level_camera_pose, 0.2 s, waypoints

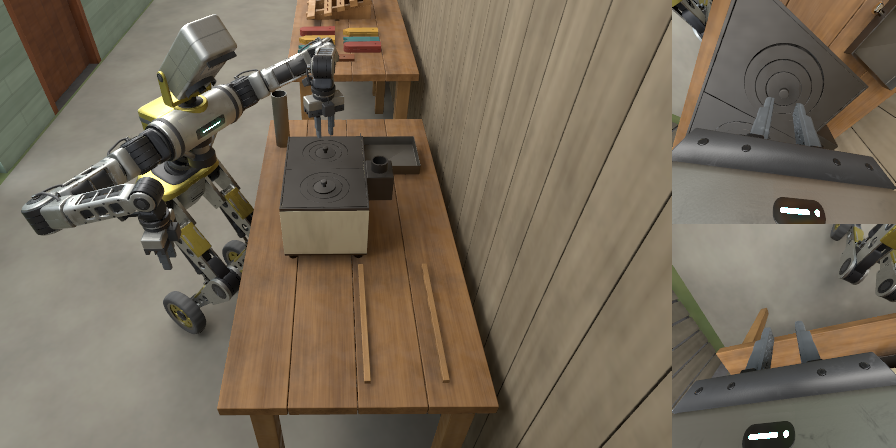R -421 867 812, -1 100 0, 0 0 100, 31. L -39 780 1259, 1 100 0, 92 -1 38, 28. Base. Camera 1065, 0 68 73, 100 1 0
R395717453499600500500500600031 L490695565501600500592499538028 B500500500

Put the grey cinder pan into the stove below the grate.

L490691565500600500592500538028
